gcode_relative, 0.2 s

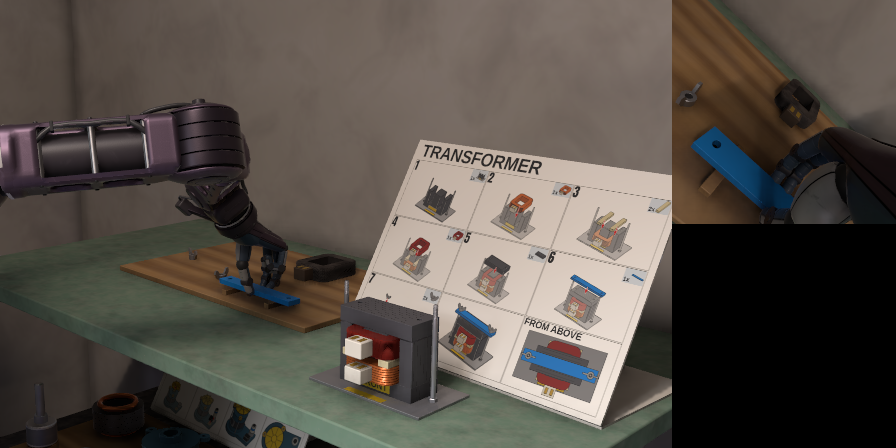R 561 5 28, 1 0 -100, 97 26 1, 18, tips 13 22 104, 20 53 105, 5 53 105, -8 34 52, -17 33 47. Base. Camera -73 -1319 454, 49 84 -22, 87 -50 1

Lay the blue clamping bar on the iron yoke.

G91 G1 X0.6 Y-0.1 Z7.2 A0.0 B0.0 C0.0 S3.9
M100 (little) -0.4 0.0 -1.1
